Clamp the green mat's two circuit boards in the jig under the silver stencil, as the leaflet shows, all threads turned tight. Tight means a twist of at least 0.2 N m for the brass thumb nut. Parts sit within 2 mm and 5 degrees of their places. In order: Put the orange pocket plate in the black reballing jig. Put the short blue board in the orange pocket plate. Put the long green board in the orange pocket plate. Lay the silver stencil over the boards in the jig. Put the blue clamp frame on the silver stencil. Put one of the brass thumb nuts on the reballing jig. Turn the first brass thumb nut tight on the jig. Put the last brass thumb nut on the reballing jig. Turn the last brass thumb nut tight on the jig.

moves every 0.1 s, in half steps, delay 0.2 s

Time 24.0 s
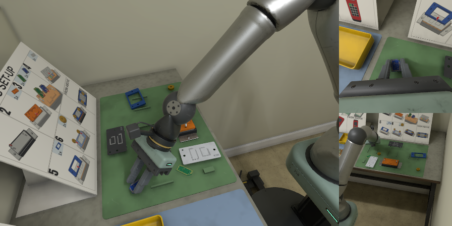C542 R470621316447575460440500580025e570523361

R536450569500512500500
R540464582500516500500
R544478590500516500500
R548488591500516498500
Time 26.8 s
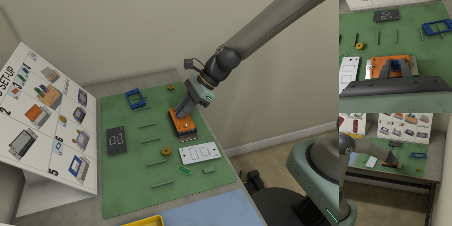C542 R500617377436575483475500597025e602512366

R500500500500500500510
R500500500500500500505
hold
hold
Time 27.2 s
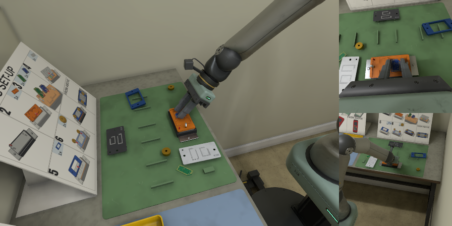C542 R500617377436575483475500597034e601512366

hold
R500498500
hold
R500498500
hold
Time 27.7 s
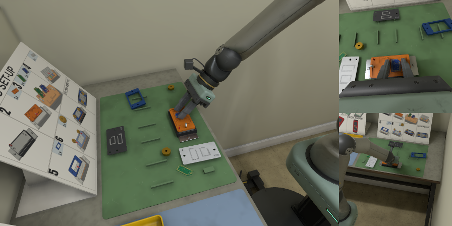C542 R500617377436575483475500597030e602512366

hold
hold
R500494500
R499486496500498500503
R501472484500492500500
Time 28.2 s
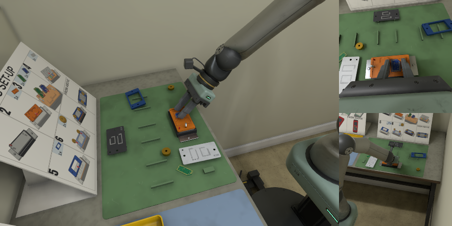C542 R500616377436575483475500597030e602512366

R503462467500484498509
R506466438500472498500
R506474416502460498508
R506482406502454498500
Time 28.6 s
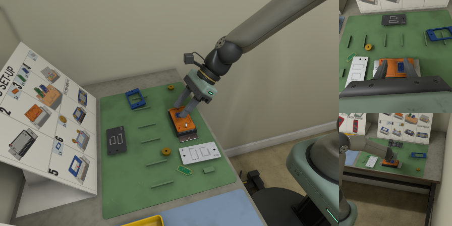C542 R501610372438575477466500594042e603510361

R508492401502452498504
R508504401502452498500e486504511
R508512403502454498500e477508522
R508522415502460498500
